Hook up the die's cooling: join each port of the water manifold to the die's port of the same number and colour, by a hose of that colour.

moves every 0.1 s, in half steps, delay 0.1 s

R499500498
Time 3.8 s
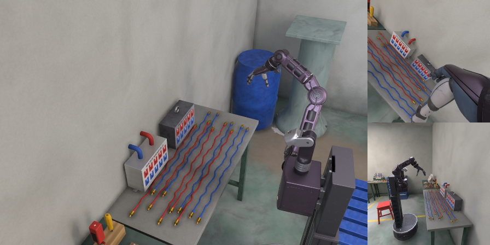C539 R589757645500600500405500531080t513490603i518589604m503590605r489590602l476588586e650745596

R498496496
R498488496e499490503
R496476497e501476502
R497462499e501462502
R499452498e499456503
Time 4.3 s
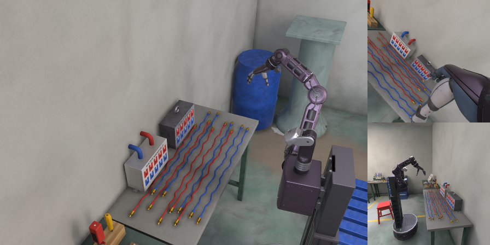C539 R589754644500600500405500531080t513490603i518589604m503590605r489590602l476588586e650741596

R499444498e494452501
R498444496e493450499
R498448496e495452498
R498454496e497454499
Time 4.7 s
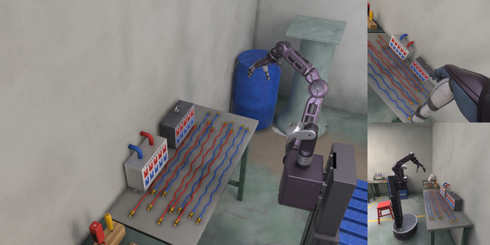C539 R589745645500600500405500531080t513490603i518589604m503590605r489590602l476588586e649734596

R499454498e497454499
R499456498e502456504
R499454498e502456504
R497454499e499454503
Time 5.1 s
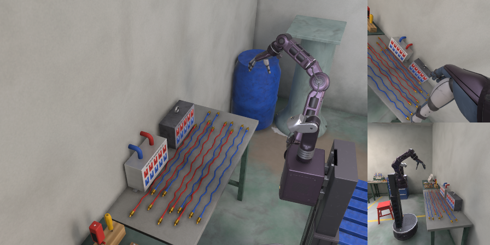C539 R589736644500600500405500531080t513490603i518589604m503590605r489590602l476588586e648725595

R497452499e498452501
R498452496e502454504
R498450496e501452502
R498452496e498452501
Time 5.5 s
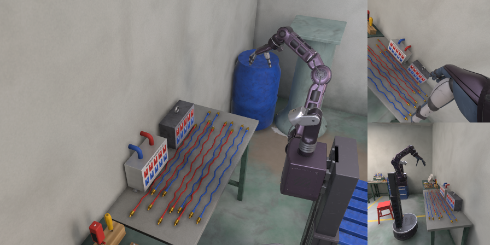C539 R589727645500600500405500531080t513490603i518589604m503590605r489590602l476588586e649715595

R499452498e498454501
R498452496e499456503
R498454496e502456504
R498458496e504460507
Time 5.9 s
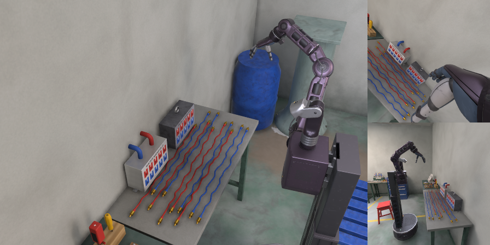C539 R589717645500600500405500531080t513490603i518589604m503590605r489590602l476588586e648706595

R497464499e508462507
R497476499e509470505
hold
hold
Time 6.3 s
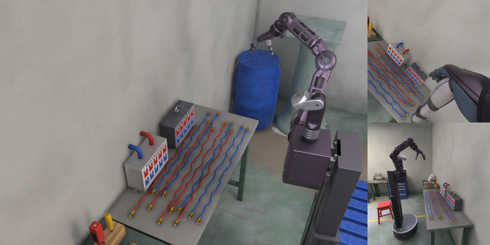C539 R589710645500600500405500531080t513490603i518589604m503590605r489590602l476588586e650698596

R498498496
hold
hold
hold
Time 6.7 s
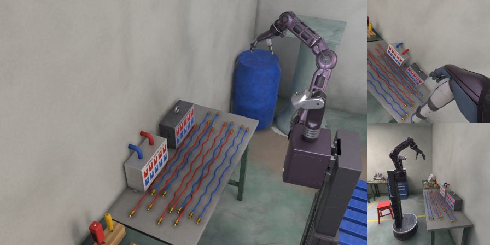C539 R589710645500600500405500531080t513490603i518589604m503590605r489590602l476588586e650698596

B502502502
B508507508
B516515516
B525524525
B532532533
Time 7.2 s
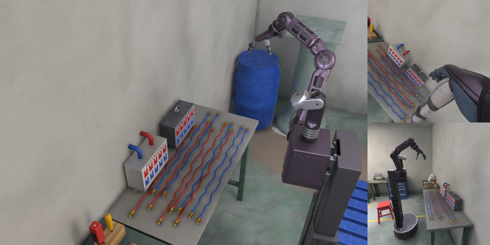C539 R584710643499600500404499529080t513490603i518589604m503590605r489590602l476588586e644698595

B538539541
B543544546
B546547549
B549549551
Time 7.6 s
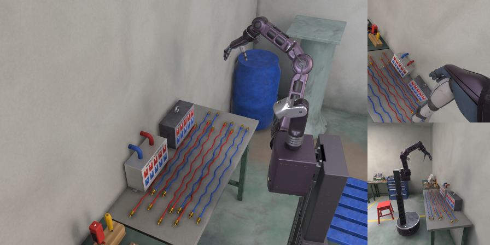C539 R550710626500600500402500518080t513490603i518589604m503590605r489590602l476588586e617697585

B549549552
B548548551
B544546548
B540541543
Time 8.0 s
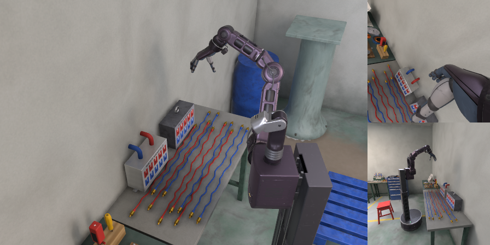C539 R509710599500600500400500504080t513490603i518589604m503590605r489590602l476588586e582698569

B535535536
B529528529
B521520522
B512511513
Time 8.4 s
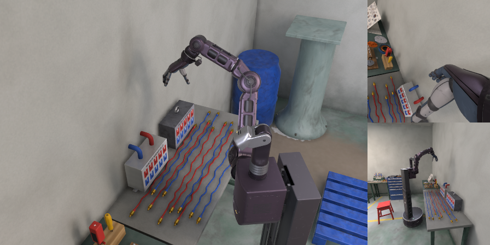C539 R482710575500600500400500493080t513490603i518589604m503590605r489590602l476588586e557698554

hold
hold
hold
hold
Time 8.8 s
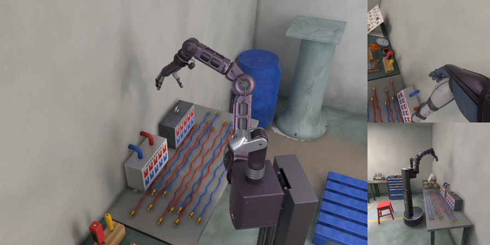C539 R477710571500600500400500490080t513490603i518589604m503590605r489590602l476588586e553698551

hold
hold
hold
hold
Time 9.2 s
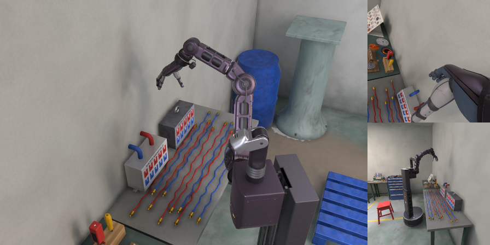C539 R477710570500600500400500490080t513490603i518589604m503590605r489590602l476588586e553698551

hold
E488502
E463506
E429511
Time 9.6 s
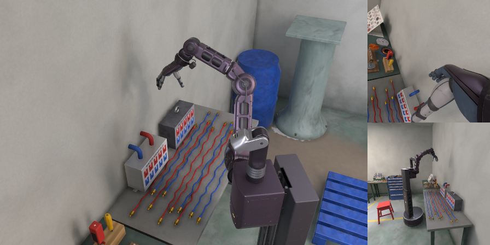C539 R477710571500600500400500491080t513490603i518589604m503590605r489590602l476588586e553698551

E395517
E368521
E352524
E350524
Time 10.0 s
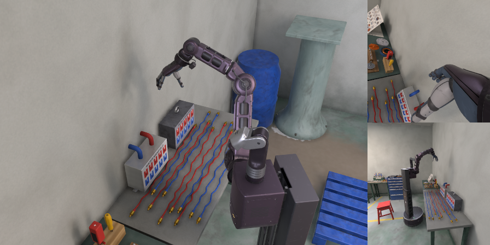C539 R477710571500600500400500490080t513490603i518589604m503590605r489590602l476588586e553698551

E360522
E383519
E416513
hold
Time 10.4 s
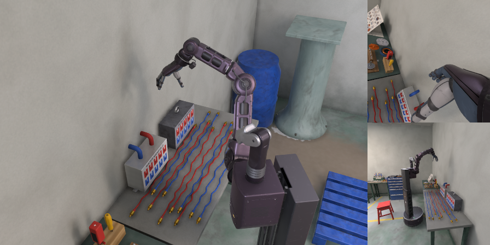C539 R477710571500600500400500490080t513490603i518589604m503590605r489590602l476588586e553698551

hold
hold
hold
hold
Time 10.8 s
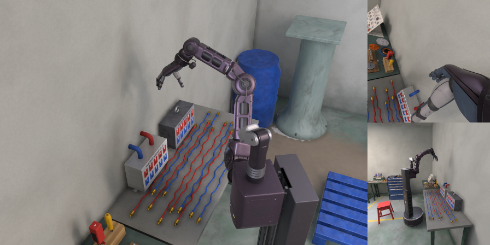C539 R477710571500600500400500490080t513490603i518589604m503590605r489590602l476588586e553698551

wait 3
Rr500496501
Ri501500500m501500500r500476499l501487505
Ri502500500r501450481l504461502
Rm502500500r502452459l506448481
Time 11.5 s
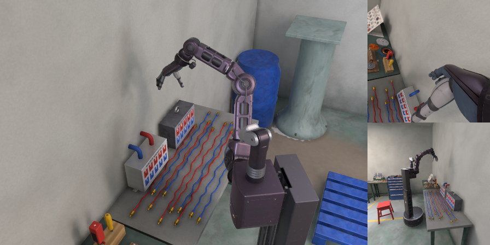C539 R477710571500600500400500491080t513490603i518589604m504590605r489572603l477579590e553698551

Rr502473457l505462461
Rr501494474l502486467
Rl500499482
Rl500500496
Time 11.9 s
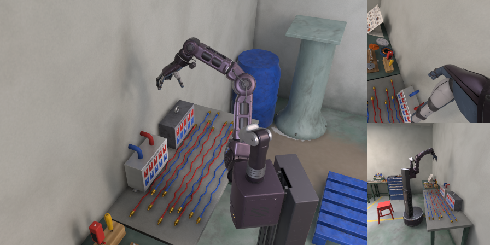C539 R477710571500600500400500491080t513489603i520589604m505590605r491534557l482532554e553698551

Rr500500499l501500498
R497506497499500497500r500500499
R492520499495502496500l500500499
R484538502492504492500l500500499e487514521
R476556505490506487500e482524532
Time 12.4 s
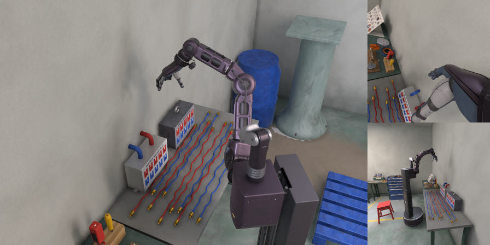C539 R477711571501600499400501491080t513489603i520589604m505590605r491534556l482532551e552698551

R472574505487508484500e474530541
R469594502483508480500e472538547
R466610499481510477500e467548553
R464622493480512474500e461558557
